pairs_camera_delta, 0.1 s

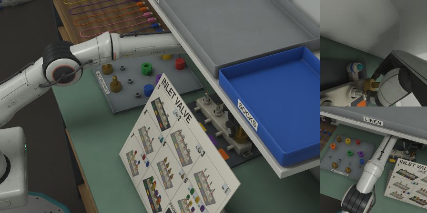R 239 78 1483, -12 96 27, 94 20 -29, 16, tips 20 40 176, 22 91 178, 10 64 89, -15 61 80, -31 60 72. Base. Camera 1130, -3 -74 -68

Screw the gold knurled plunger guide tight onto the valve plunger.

position x=+0 y=+1 z=-1 rotation rx=+2.6 ry=+5.8 rz=+3.9 grip=-15 thumb thumb_x=+4 thumb_y=+19 thumb_z=-5 index index_x=+3 index_y=-17 index_z=-6 middle middle_x=+0 middle_y=-1 middle_z=+0 ring ring_x=+0 ring_y=+1 ring_z=+0 little little_x=+1 little_y=+0 little_z=+0 | base forward=+0 left=+0 turn_left=+0.0
